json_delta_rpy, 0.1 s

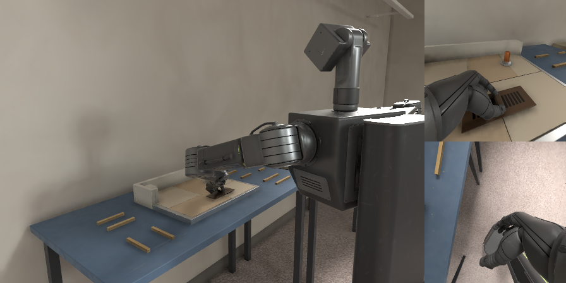R 433 -269 162, 14 76 -64, -11 -63 -77, 61, tips 13 2 105, 17 76 106, 3 76 105, -11 77 102, -24 79 90. L 684 28 26, 22 -61 -76, -93 -35 2, 12, tips 13 -22 104, 13 -56 105, 5 -37 53, -8 -35 47, -18 -35 43. Base. Camera -498 707 527, 86 -47 -19, -48 -88 -2

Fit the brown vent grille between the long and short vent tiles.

{"left": {"grip": 0.00}}
